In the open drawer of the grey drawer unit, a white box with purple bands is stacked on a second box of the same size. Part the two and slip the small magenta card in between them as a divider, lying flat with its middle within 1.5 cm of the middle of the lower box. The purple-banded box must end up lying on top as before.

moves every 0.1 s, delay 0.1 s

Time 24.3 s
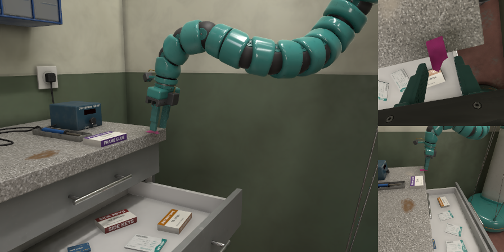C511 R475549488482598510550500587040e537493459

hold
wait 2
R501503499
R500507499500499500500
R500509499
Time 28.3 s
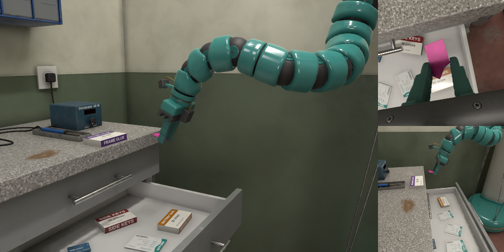C511 R483562468460589522549500587027e559506435

R516548470499500499500
R517550473498500496500
R517550477496500493500
R515548480494500491500
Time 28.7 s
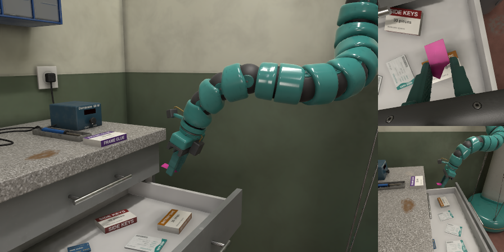C511 R489581459465591520549499587027e565515433

R513544485493500488500
R512540489492500487500
R512536493491500486500
R509529495492500487500
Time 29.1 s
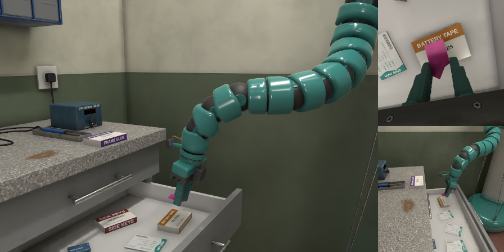C511 R494599453482598511549499587027e558519441

R505520498493500490500
R498512501495500492500
R495509503496500493500
R495507505497500495500
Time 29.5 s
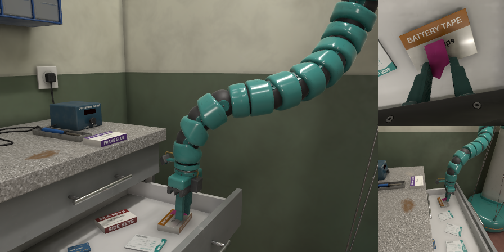C511 R494606453495600504549499587027e548519452

R497505504497500497500
R498502502
hold
hold
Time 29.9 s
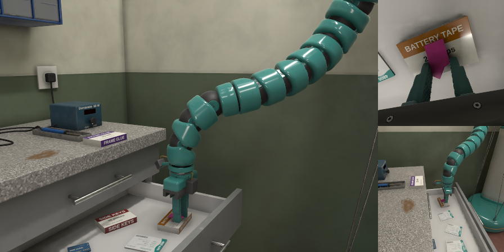C511 R493608454498600501549500587027e544518458

R501499500500500500511
hold
hold
R500499500
hold
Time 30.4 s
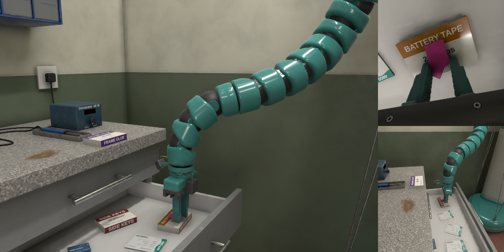C511 R493608454498600501549500587038e544518458

R501494498502500502500
R503487497503500505540
R501479497505500509540
R494471501507500512540
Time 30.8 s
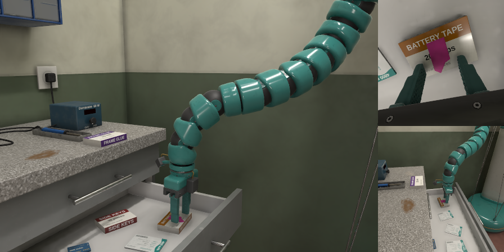C511 R493604454493600503549500587070e551519449

R488463503508500514532
R483456503509500515500
R479451504509500515500
R478448502508500513500
